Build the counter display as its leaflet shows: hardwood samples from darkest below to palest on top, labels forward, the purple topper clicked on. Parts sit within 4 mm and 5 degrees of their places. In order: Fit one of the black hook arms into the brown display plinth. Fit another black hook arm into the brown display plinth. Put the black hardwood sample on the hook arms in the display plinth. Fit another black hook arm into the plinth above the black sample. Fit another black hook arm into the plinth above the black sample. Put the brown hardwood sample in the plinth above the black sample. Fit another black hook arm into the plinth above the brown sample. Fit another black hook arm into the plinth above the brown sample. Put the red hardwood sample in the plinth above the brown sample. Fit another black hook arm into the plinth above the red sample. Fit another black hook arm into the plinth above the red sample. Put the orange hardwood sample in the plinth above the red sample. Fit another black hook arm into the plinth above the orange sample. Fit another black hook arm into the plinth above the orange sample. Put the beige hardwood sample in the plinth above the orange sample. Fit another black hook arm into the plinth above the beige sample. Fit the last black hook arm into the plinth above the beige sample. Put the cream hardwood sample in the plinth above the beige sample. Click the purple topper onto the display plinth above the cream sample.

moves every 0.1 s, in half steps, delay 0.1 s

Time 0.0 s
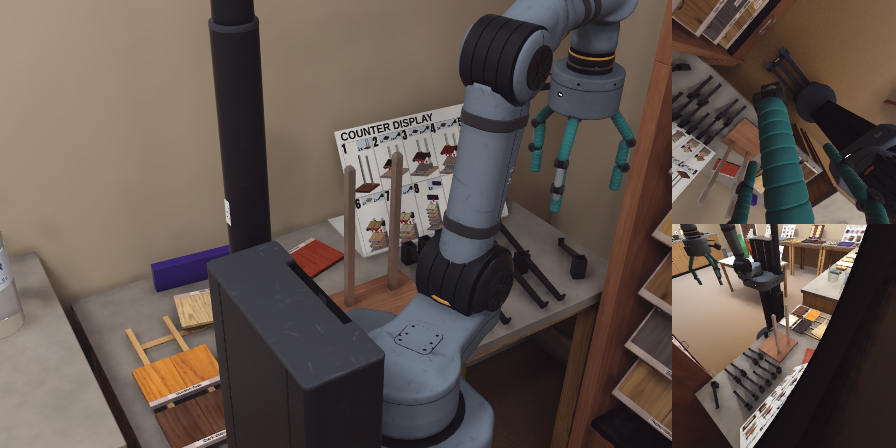C532 R587651512499600499551500414128e548582469

hold
B501500502
B503500507
B505500513
B508500520
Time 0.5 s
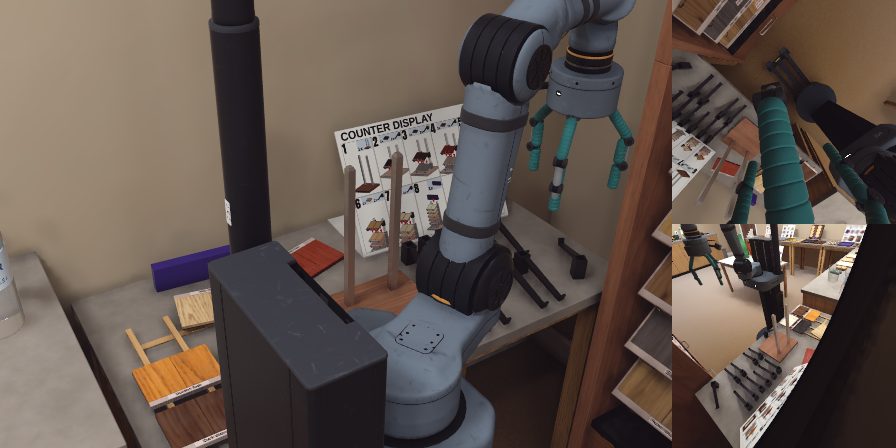C532 R586651514499600499553500415128e548582470

B511500528
B513499534
B516499540
B519499546
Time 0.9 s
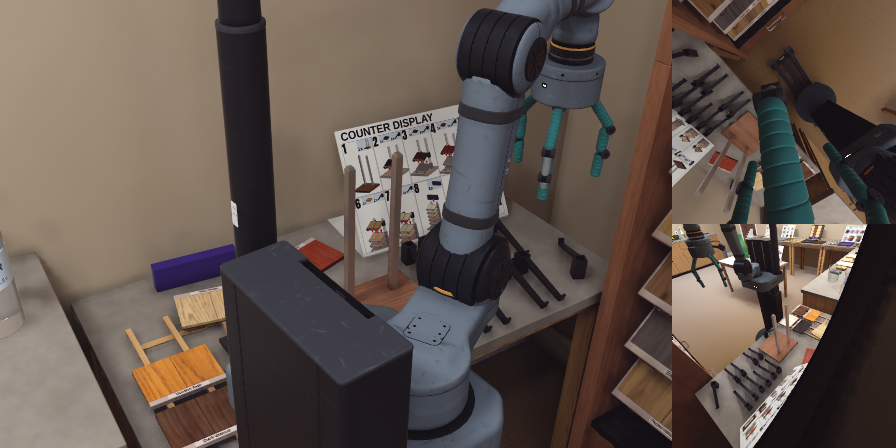C532 R582651523499600499560500420128e547582475

B523497552
B525496557
B528494562
B530492566
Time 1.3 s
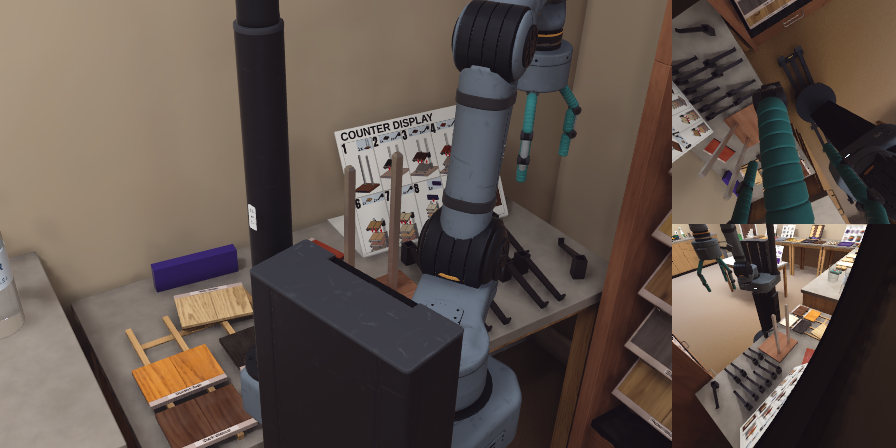C532 R575651537500600499571500429128e547582486

B533490570
B534488573
B536485577
B536482579
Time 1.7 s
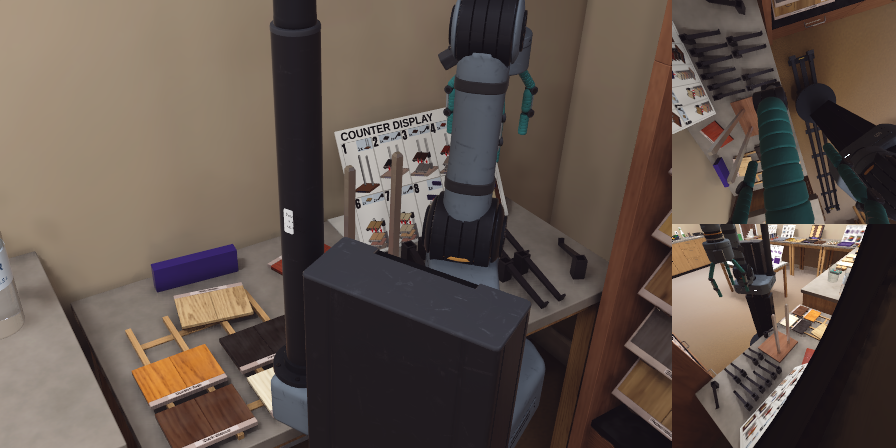C532 R562651556500600499585499448128e547582498

B537479582
B537476583
B536473584
B534471583
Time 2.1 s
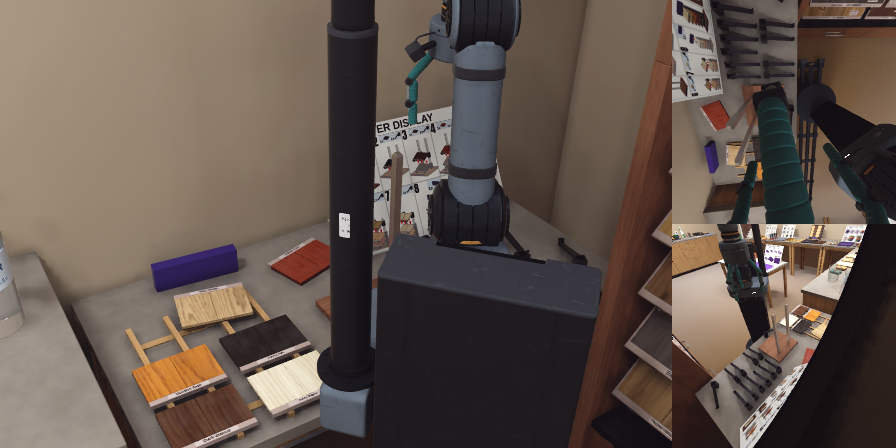C532 R548651569500600499596499471128e547582510

B532469584
B529468583
B527467582
B523466579
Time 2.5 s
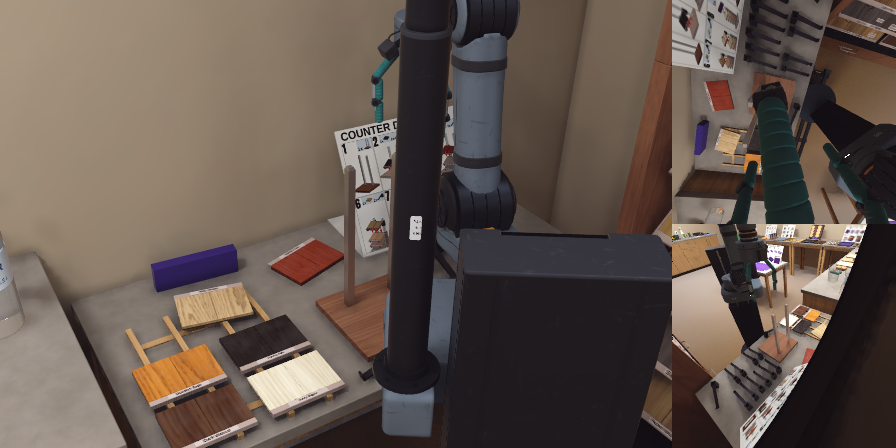C532 R534651575501600499600499496128e548582518

B520466577
B518467574
B514469571
B511471566
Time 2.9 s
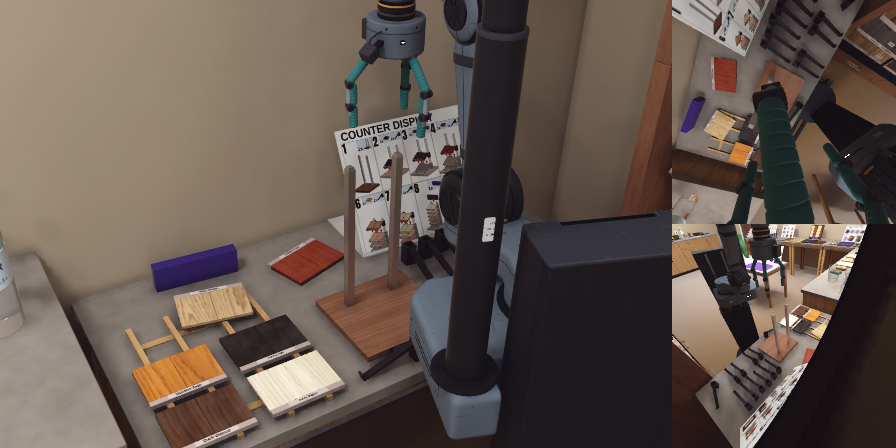C532 R522651573501600499598499519128e549582521

B509473561
B507475557
B505478552
B503481545
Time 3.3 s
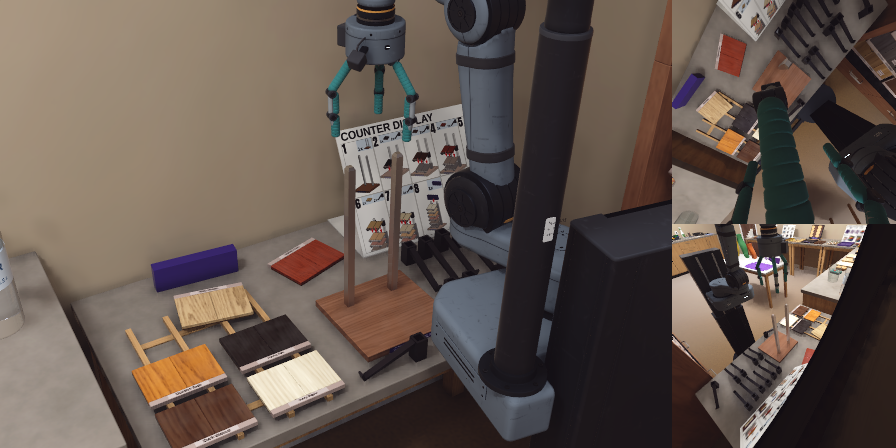C532 R514651566501600499593499537128e550582521

B502484539
B502487534
B501489527
B500492521
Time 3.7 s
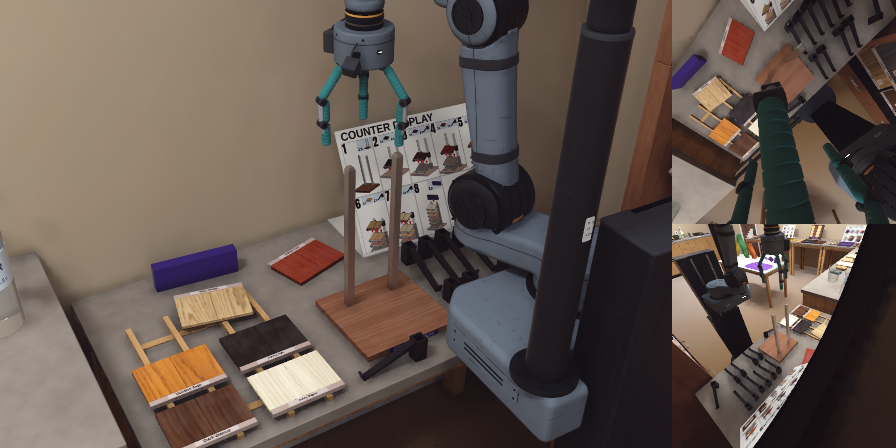C532 R510651561501600499588500547128e550582519

B500495514
B500497507
hold
hold
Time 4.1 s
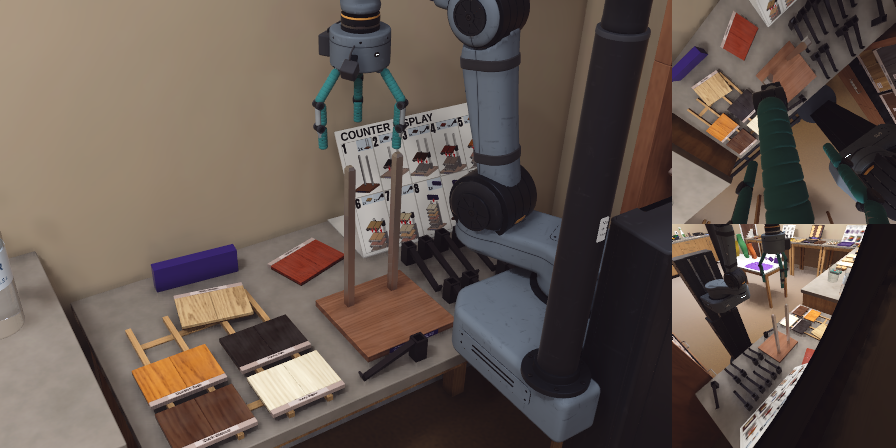C532 R508651558501600499586500551128e551582518

hold
hold
E498500
E482497
E455493
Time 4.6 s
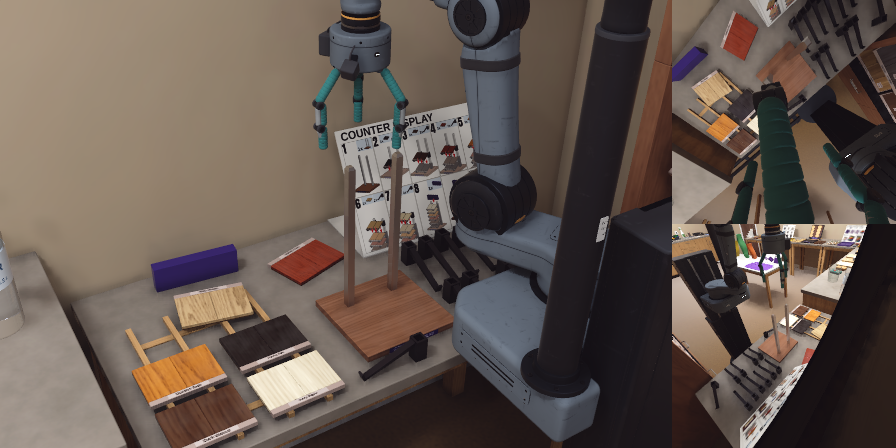C532 R508651558501600499586500551128e551582518

E422487
E391482
E368479
E354477
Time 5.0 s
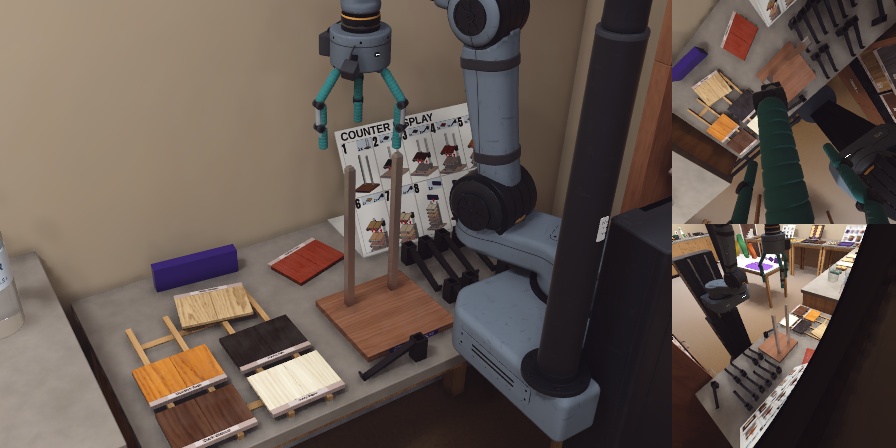C532 R508651558501600499586500551128e551582518

E352476
E361477
E381480
E409485
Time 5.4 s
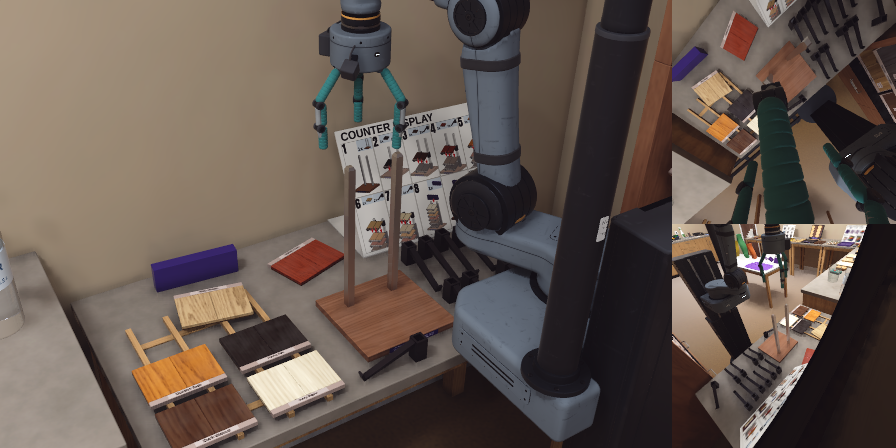C532 R508651558501600499586500551128e551582518

E444491
hold
hold
hold
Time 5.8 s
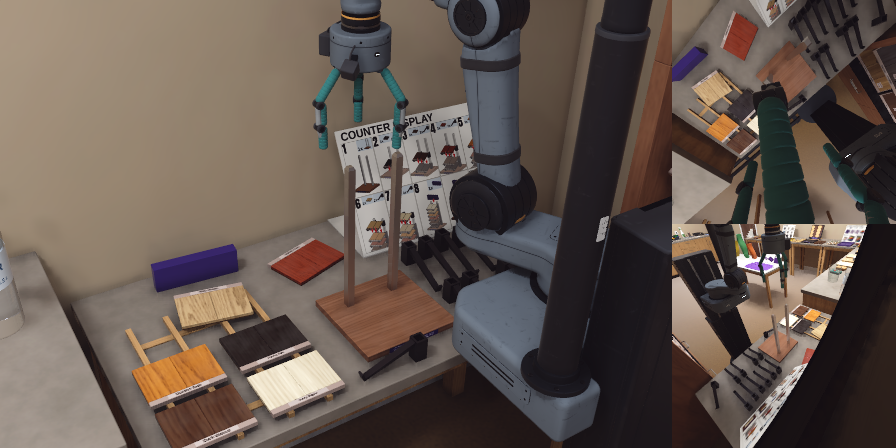C532 R508651558501600499586500551128e551582518

hold
hold
hold
R516504515499506502460
R533510530501512503460
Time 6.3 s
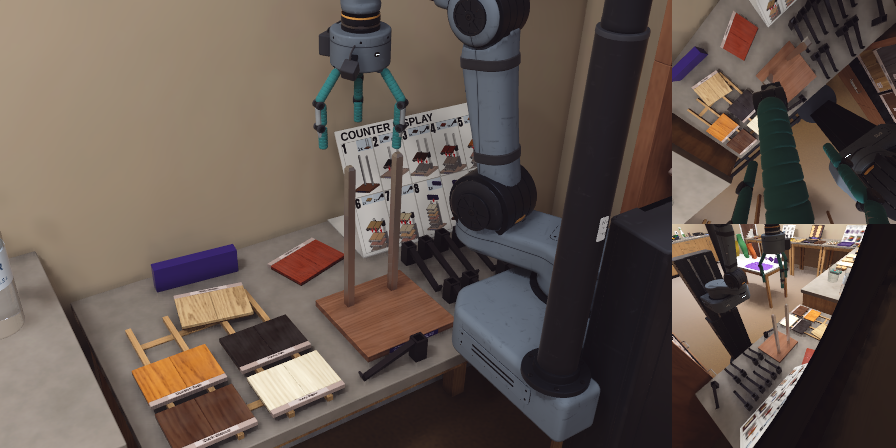C532 R508651558501600499586500550128e551582518

R554516549500518504460
R568518563500522504460
R579522573502526507460
R582526577502528507460
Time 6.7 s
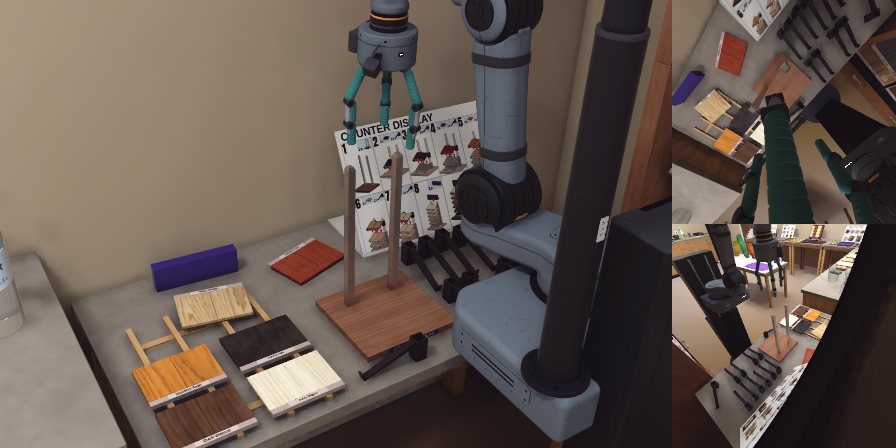C532 R521655570497600500593503537100e556582521

R586530578502528507460
R584532577502528505464
R584536577504530506500
R582540577504528506500
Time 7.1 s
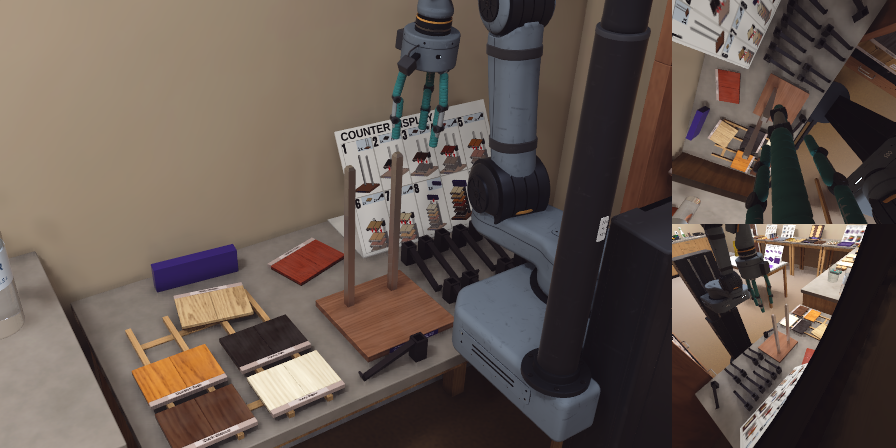C532 R539662587492600501598508516063e563582529

R581544574504528506500
R579548573504530506500
R577552573507530505500
R577554573507528505500
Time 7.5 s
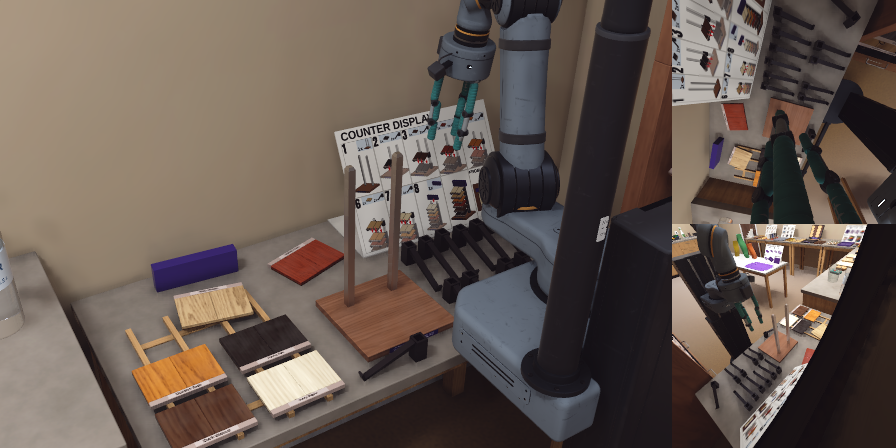C532 R556672604488599505599513494050e569584541

R575556572507528505500
R575558572507528505500
R576560570507530505500
R572560569507530503500
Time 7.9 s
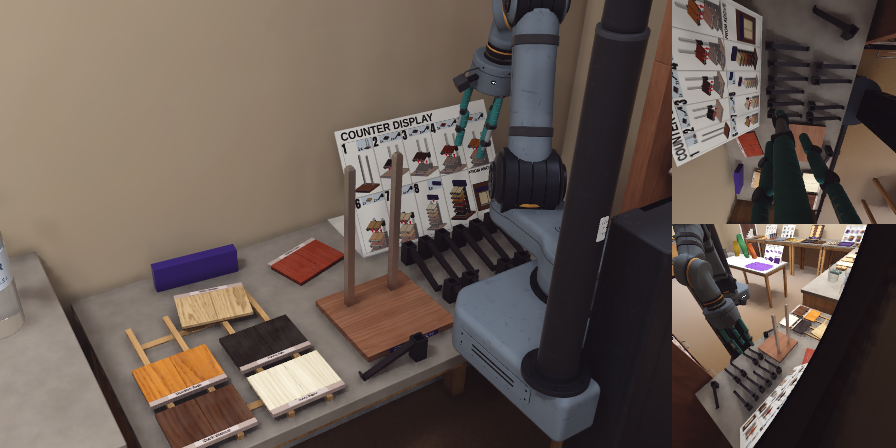C532 R572685619486598511595517474050e577588555

R567556565507526503500
R559550557507522503500
R545538543506518502500
R529526530506512502500
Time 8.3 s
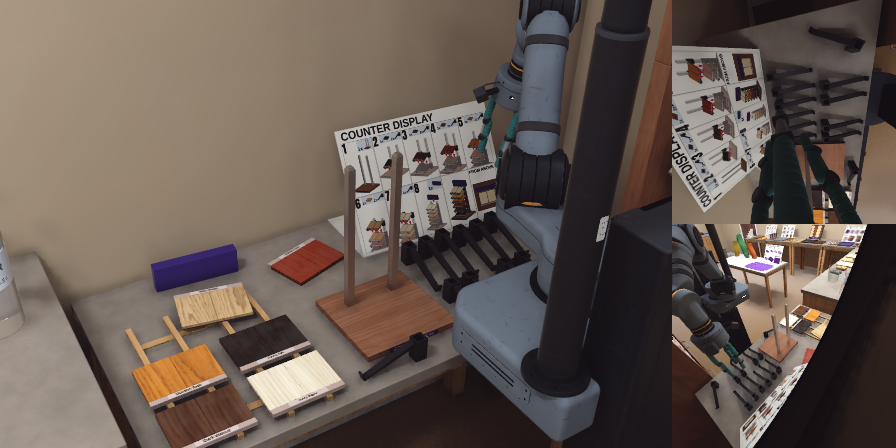C532 R587697632486598517588520457050e586595568

R512512518504506500500
hold
hold
R498500499
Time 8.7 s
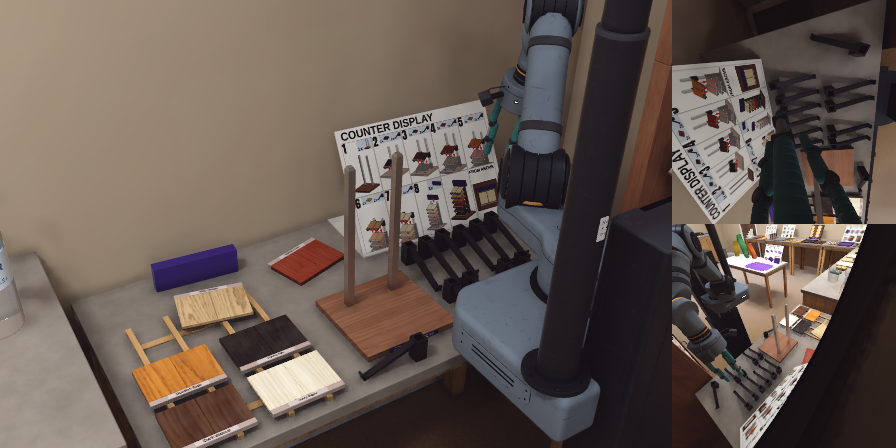C532 R589699636486597519586521454050e588598571

hold
R500508500e498510499
R498520499e498522499
R498532499e498534499
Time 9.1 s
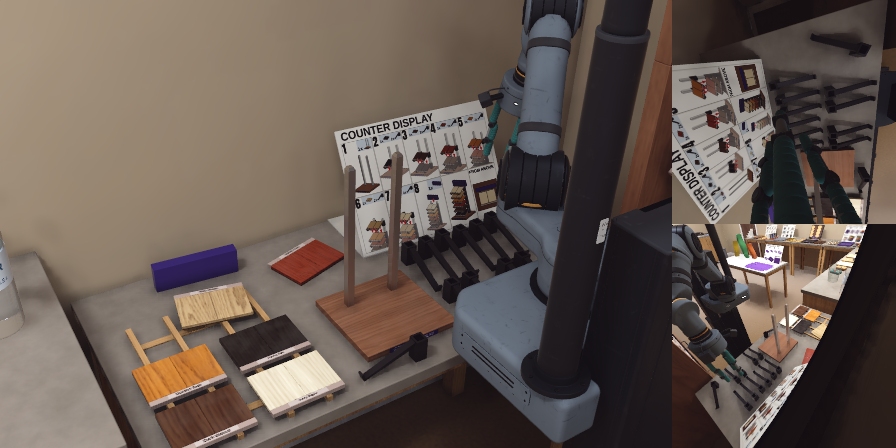C532 R589701635486597520586521454050e588599571

R500542500e500542500
R500552500e501548503
R500556500e500550504
R500552500e499548504
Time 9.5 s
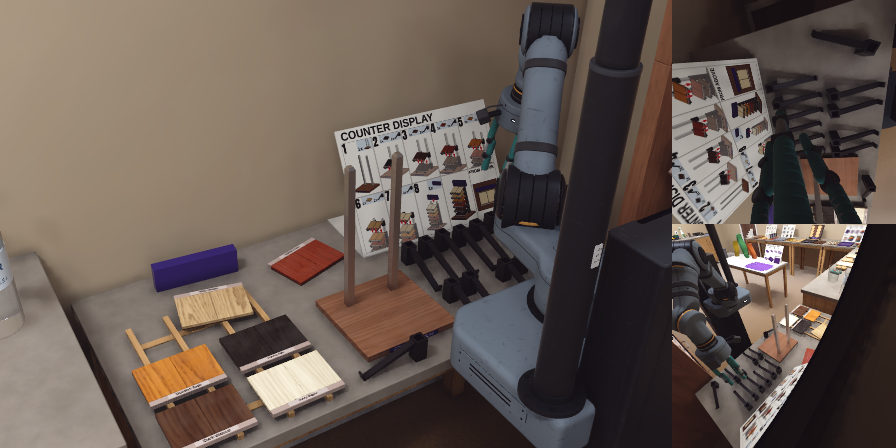C532 R589711635486597520586521454050e588607571

R500544500e499544502
R500540500e500542500
R502540501e501542498
R500542500e500544500
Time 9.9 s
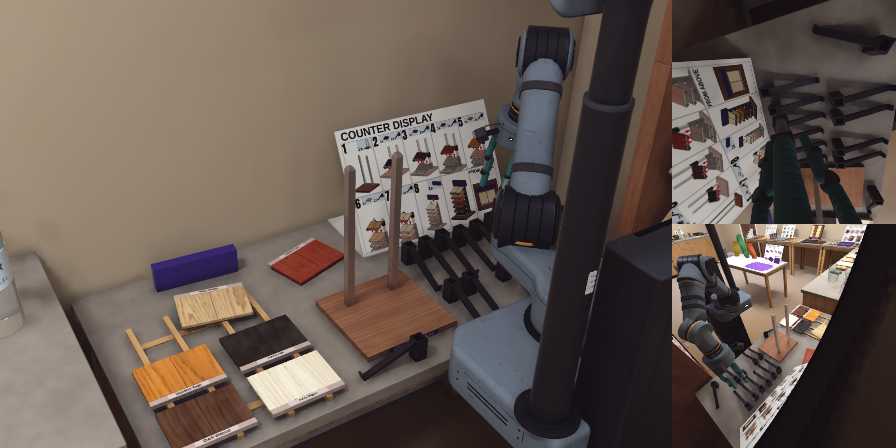C532 R589721635486597520586521454050e588617571

R500542500e500544500
R498544499e500544500
R500544500e500544500
R500540500e500544500
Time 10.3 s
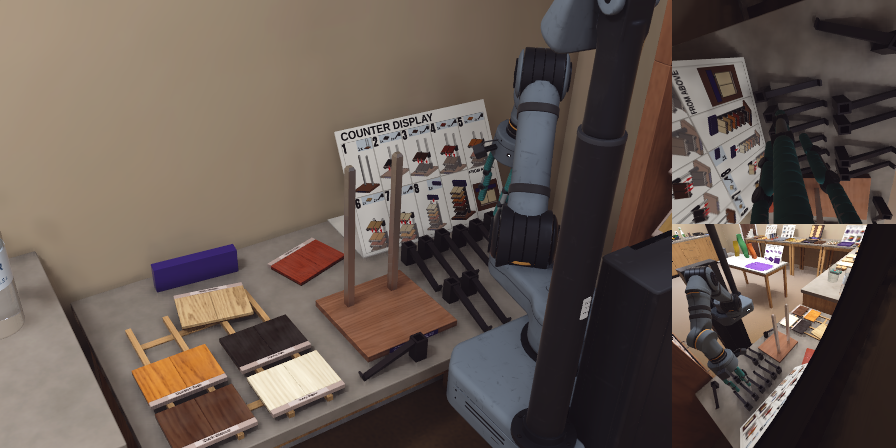C532 R589730635486597520586521454050e588627571

R500530500e500538496
R500516500e499524497
hold
hold
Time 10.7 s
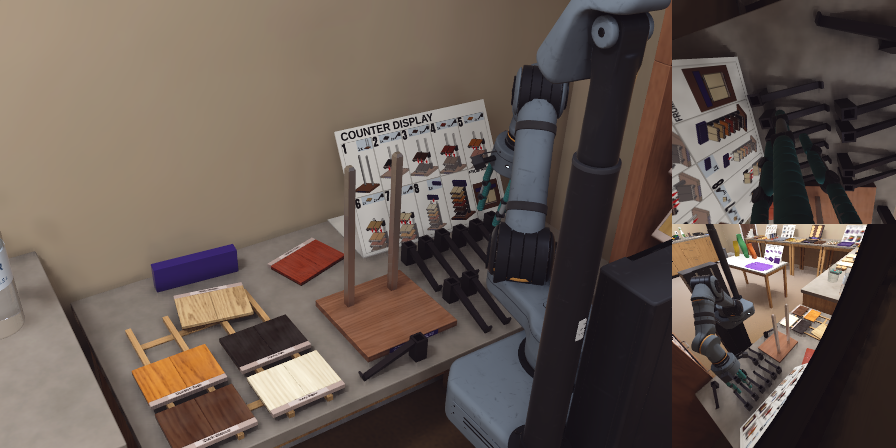C532 R589736635486597520586521454050e587635571

hold
hold
hold
R501512487
R503522475
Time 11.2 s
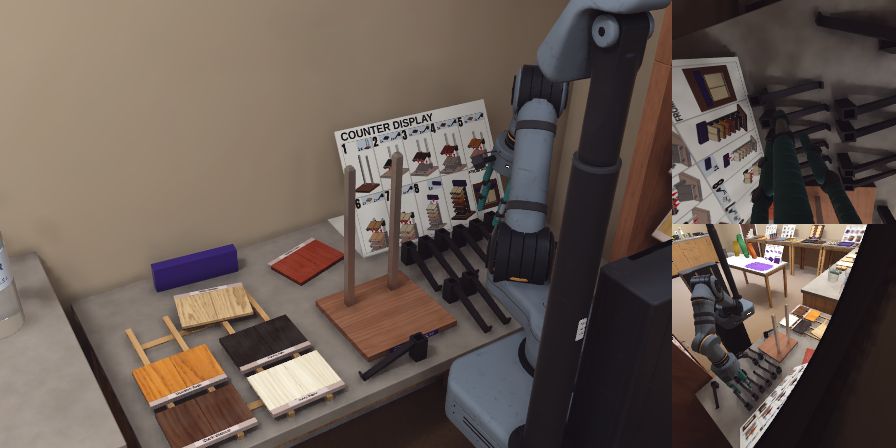C532 R589736635487597520586521454050e587635571

R500534483
R497544497
R493554506
R494554510
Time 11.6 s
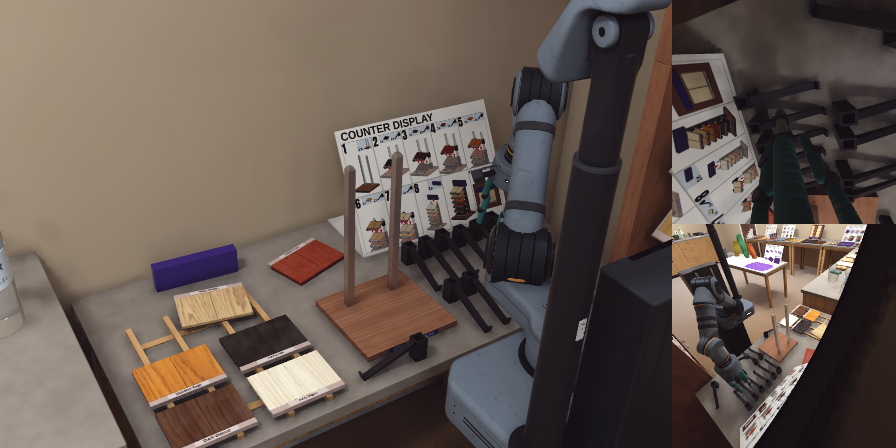C532 R589744633486597520586521454050e588636572

R494546510
R495534507
R499520504
R499510502500500500464
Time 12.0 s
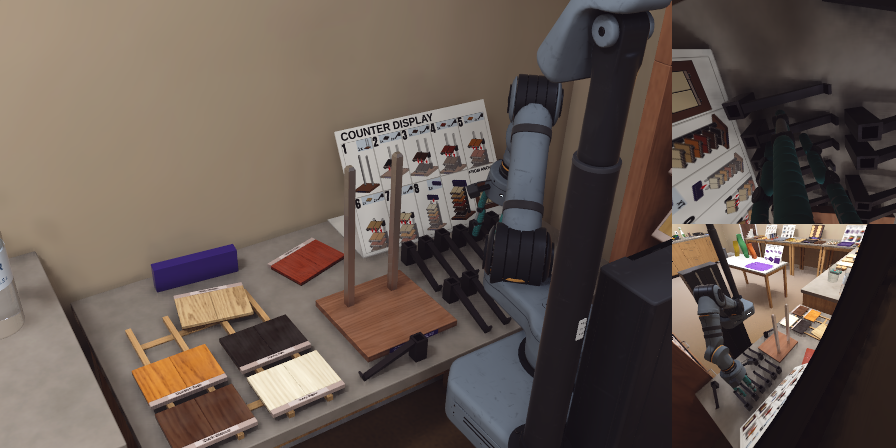C532 R588754634486597519586521454050e588642577

R499504502
R499504502
hold
hold
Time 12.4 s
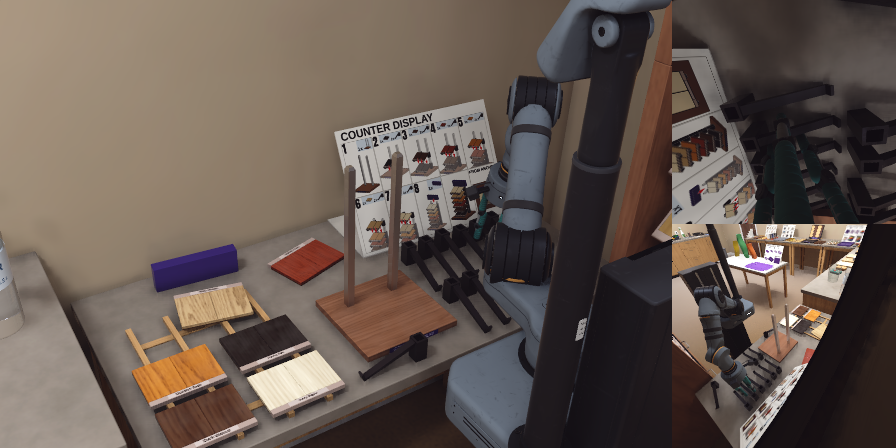C532 R588755635486597519586521454039e588643578

hold
hold
hold
hold
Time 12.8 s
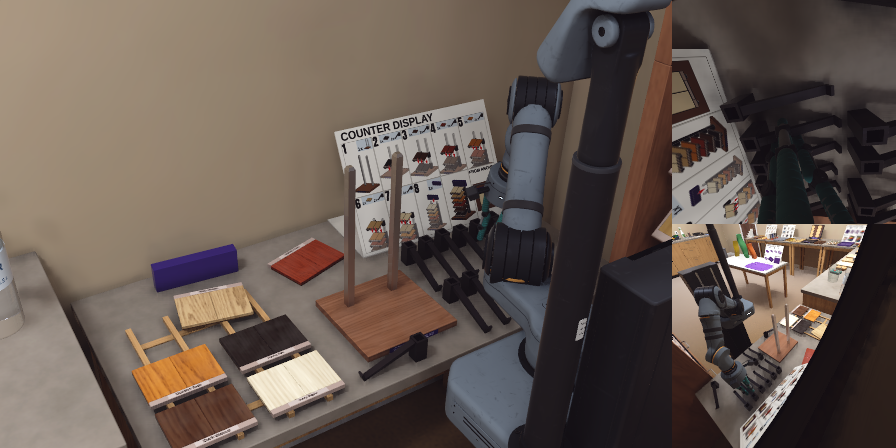C532 R588755635486597519586521454022e588643578

R501474498
R499448497
R496426494
R489416489
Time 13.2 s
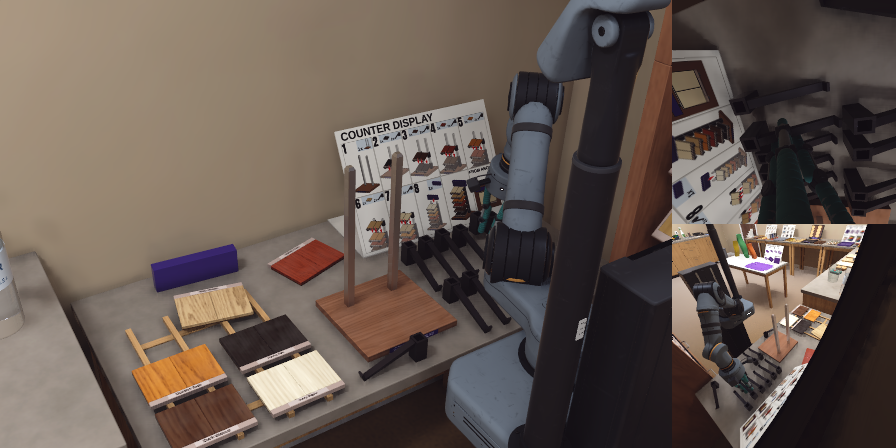C532 R587747634486597520586521454022e587640575

R475418475
R461426462
R452420447499500502500
R447410437
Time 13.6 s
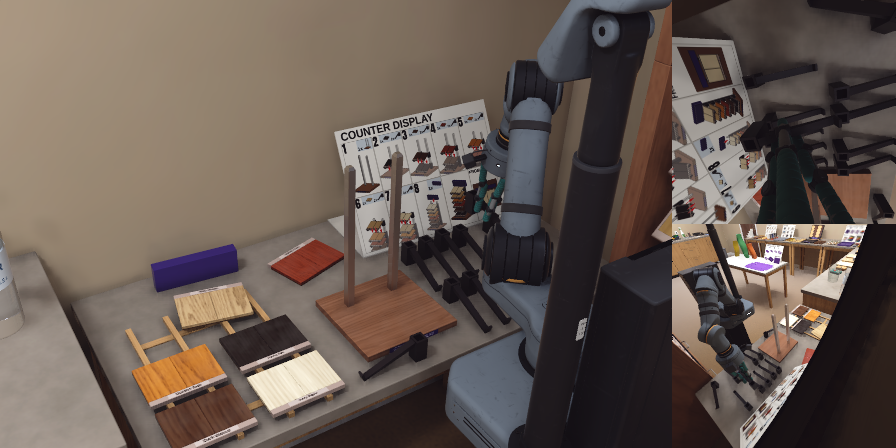C532 R582730628486597520586522454022e583630564

R447404432
R447404432
R449404433
R449404431
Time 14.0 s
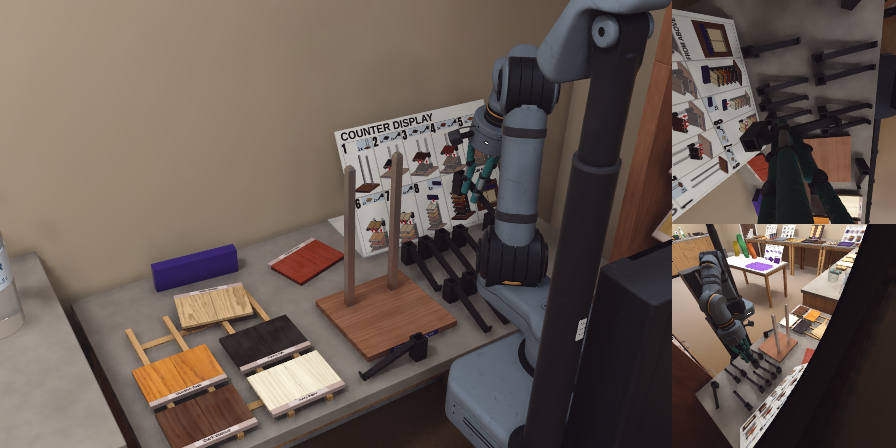C532 R571709614486597521586522454022e575621544

R449402431
R449402433
R450404434
R447404432
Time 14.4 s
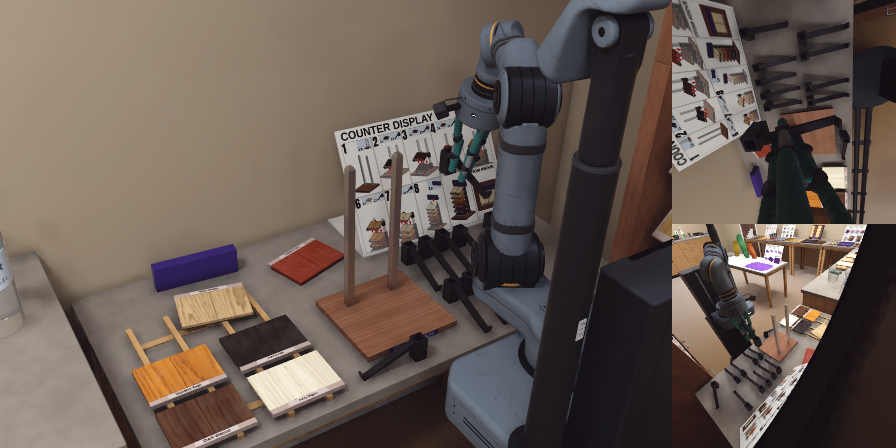C532 R560687599486597521586522454022e570618526

R442406433
R435412436
R424426447
R418444458
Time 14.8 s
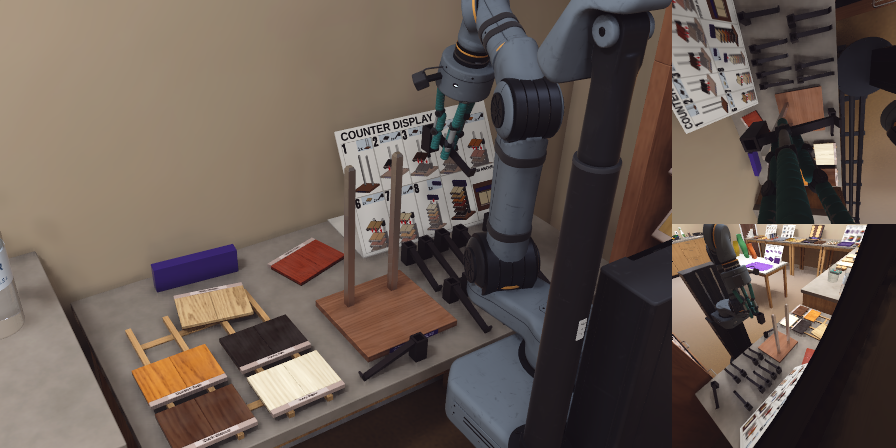C532 R548667585486597521586522454022e568618516

R426468474
R442490488
R469500497
hold
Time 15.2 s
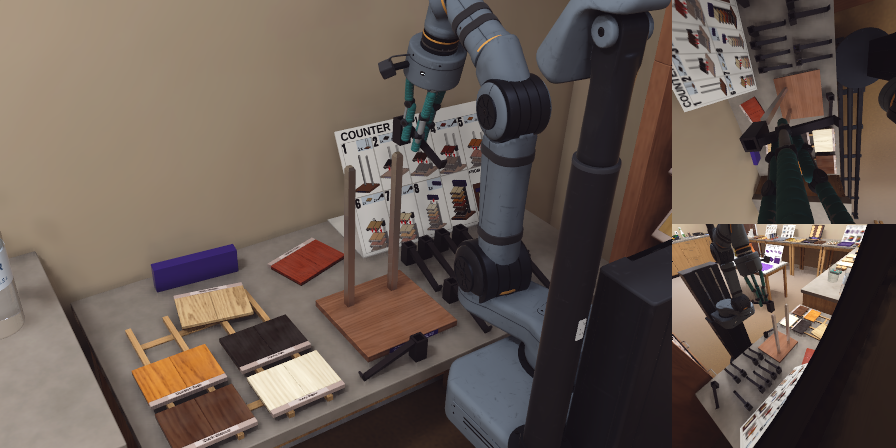C532 R534662579487597519586521454022e563618517

hold
R500500500502500501500
R499500502
hold
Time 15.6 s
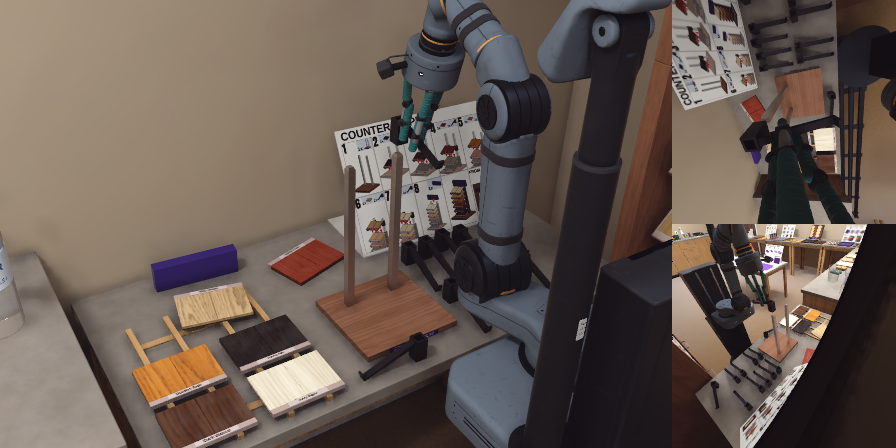C532 R534662579486597520586522454022e563618516

hold
hold
R498514499501500498500
R497528501500500496500
R497532501
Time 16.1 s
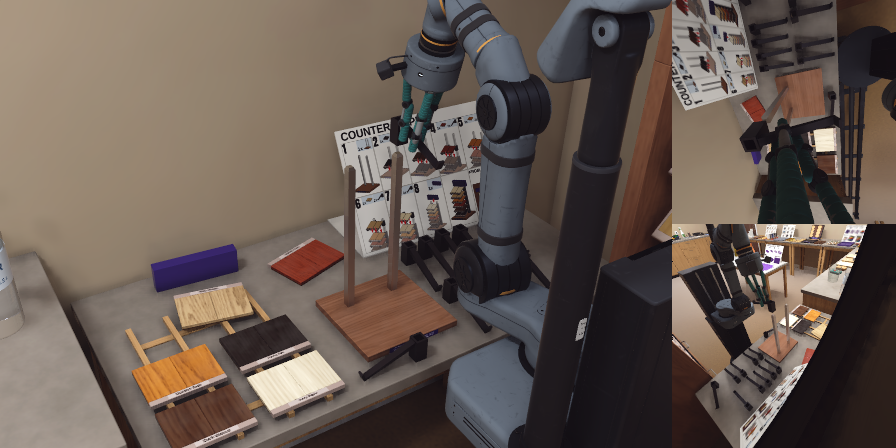C532 R534663580487597520586522454022e563618516

R499532502
R500530500
R501532498
R501546498
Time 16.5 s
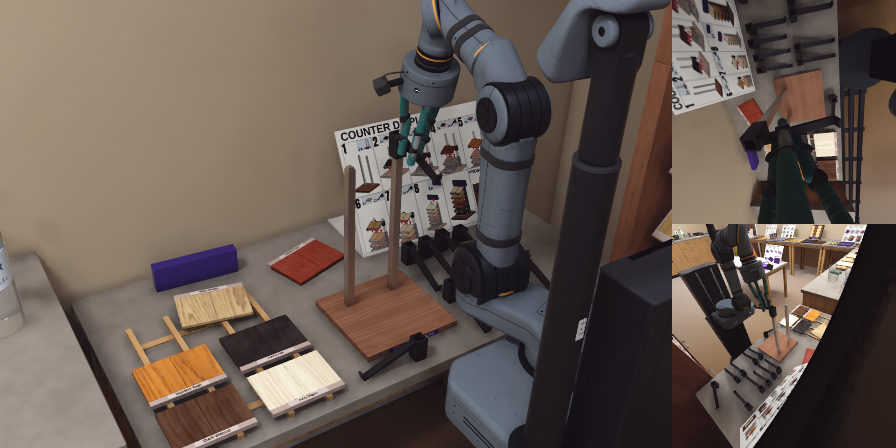C532 R533670580488597520586520454022e563618513

R500564500
R500586500
R498602499
R498610499
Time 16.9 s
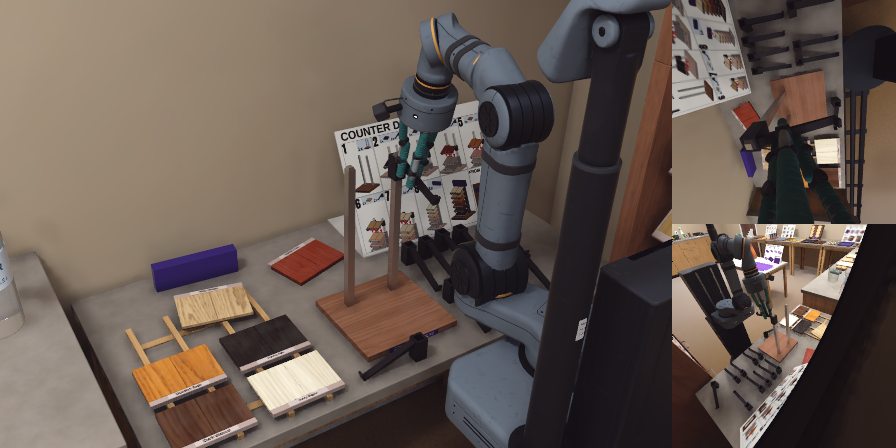C532 R533684580488597520586520454022e563618510

R500612500502500501500
R500612500
R500612500
R500612500
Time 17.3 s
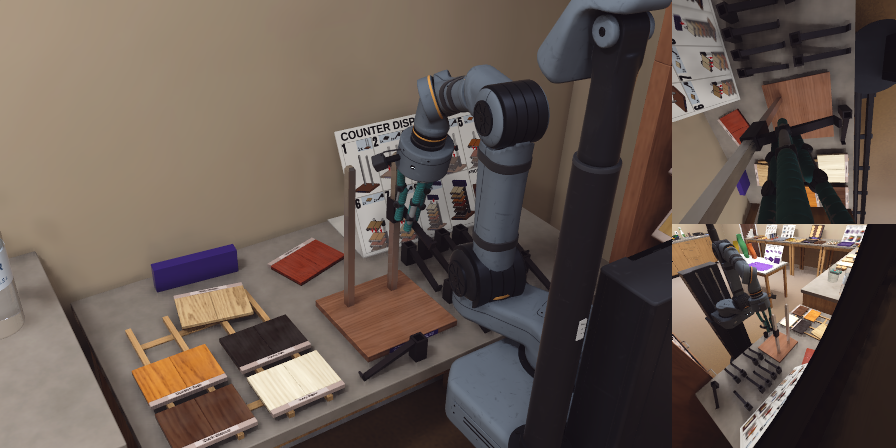C532 R533709580488597520586520454022e561618512

R500612500500500500500
R500608500
R500600500e467518575
R500578500e469522563
